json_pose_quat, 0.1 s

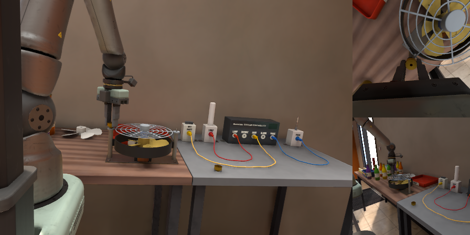R 404 -138 934, 0 0 -100, -69 -73 0, 25. Base. Camera -460 -207 1130, 97 -18 -18, -17 -98 9
{"arm": {"position": [0.404, -0.138, 0.934], "rotation": [0.000, 0.929, -0.369, -0.001], "gripper": 0.025}, "base": [0.000, 0.000, 0.000]}

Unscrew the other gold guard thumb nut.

{"arm": {"position": [0.405, -0.138, 0.935], "rotation": [0.001, 0.990, -0.142, -0.001], "gripper": 0.000}}
